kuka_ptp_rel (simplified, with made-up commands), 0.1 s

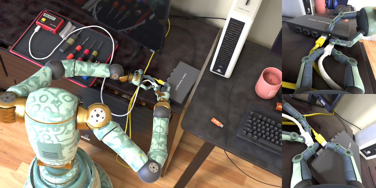R joints 120 135 -116 131 68 -15 53, 325 -411 35, 96 -2 -28, 17 -76 62, 16, tips 0 -25 96, 0 2 94. L joints 83 -20 -92 67 94 -16 67, 332 -364 17, -6 -95 -30, -100 6 0, 7, tips 0 7 95, 0 -11 97. Torso joints 184. Camera -696 -319 1714, 50 0 -87, 10 -99 5

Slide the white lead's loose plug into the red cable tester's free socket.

R: PTP_REL {A1 0.32, A2 0.02, A3 -0.22, A4 0.05, A5 -0.36, A6 -0.19, A7 0.22}
R: GRIP(45.0)
R: SET_thumb({thumb_x 0.0, thumb_y -6.1, thumb_z -2.6})
L: GRIP(0.0)
